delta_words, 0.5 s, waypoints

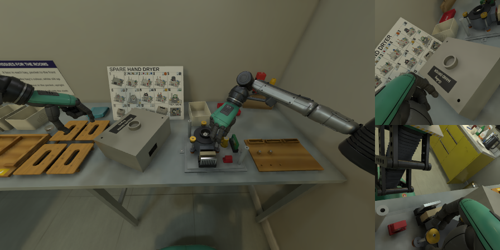R 139 371 348, 0 100 0, -75 0 -66, 33, tips 15 23 124, 24 71 126, 6 72 125, -10 40 65, -21 39 60. L -375 287 328, 1 100 0, -67 1 -74, 39, tips 15 -9 124, 15 -84 126, 7 -43 74, -10 -40 66, -22 -39 60. Base. Camera 481, 0 66 75, 100 0 0

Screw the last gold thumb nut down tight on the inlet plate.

R down 4 tipaway 0 close 7t500504500i500497500m500495500r500500500l500500500 L right 0t500500500i500500500m500500500r500500500l500500500 B500500500
